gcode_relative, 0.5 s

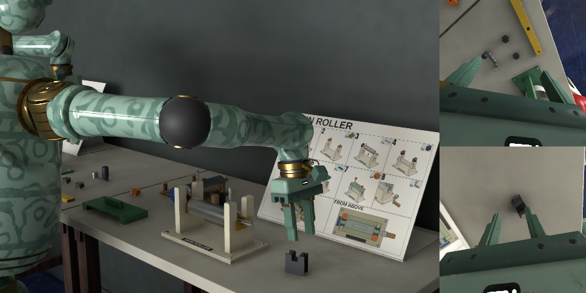R 433 -589 86, -1 -16 -99, -100 5 1, 44. L 400 298 233, 0 -1 -100, -71 70 -1, 110. Base. Camera -495 -1299 547, 68 70 -23, 71 -70 -1

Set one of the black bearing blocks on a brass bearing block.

T1 G91 G1 X-10.2 Y-4.1 Z2.2 A19.0 B-0.3 C27.8 S43.9
